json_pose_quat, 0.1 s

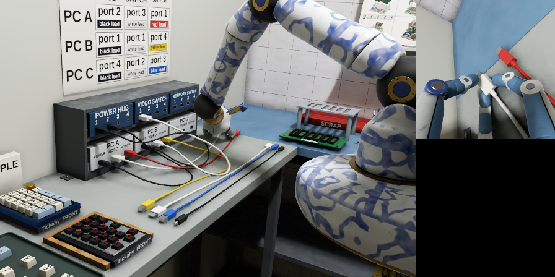R 610 -272 24, 28 -84 -47, -16 44 -89, 22, tips 0 -20 146, 17 9 146, -16 8 146. Base. Camera -35 862 383, 50 -82 -29, -84 -54 6
{"arm": {"position": [0.610, -0.272, 0.024], "rotation": [0.081, -0.144, 0.844, -0.511], "gripper": 0.022, "thumb": [0.000, -0.020, 0.146], "index": [0.017, 0.009, 0.146], "middle": [-0.016, 0.008, 0.146]}, "base": [0.000, 0.000, 0.000]}

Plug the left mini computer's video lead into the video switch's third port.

{"arm": {"position": [0.610, -0.272, 0.025], "gripper": 0.000, "thumb": [0.000, -0.009, 0.141], "index": [0.001, 0.000, 0.138], "middle": [0.001, -0.001, 0.137]}}
